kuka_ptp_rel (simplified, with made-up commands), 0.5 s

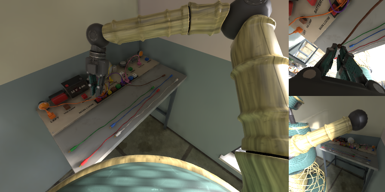R joints 113 10 79 102 -44 -71 88, 513 236 171, -39 18 -90, -15 -98 -13, 11. Torso joints 563. Base. Camera 129 2 560, 68 2 -73, 3 -100 0

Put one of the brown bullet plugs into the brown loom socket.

PTP_REL {A1 3.04, A2 -0.24, A3 -0.90, A4 0.29, A5 -11.85, A6 -0.76, A7 -11.68}
GRIP(0.0)
